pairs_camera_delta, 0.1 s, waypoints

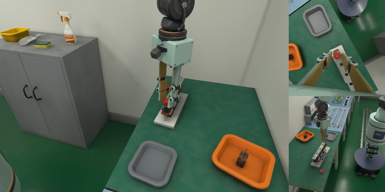R 90 8 720, 0 83 56, -55 -47 69, 46. Base. Camera 543, 0 -83 -56

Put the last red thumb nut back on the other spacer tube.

position x=+1 y=+0 z=+0 rotation rx=+0.0 ry=-0.6 rz=-0.4 | base forward=+0 left=+0 turn_left=+0.0
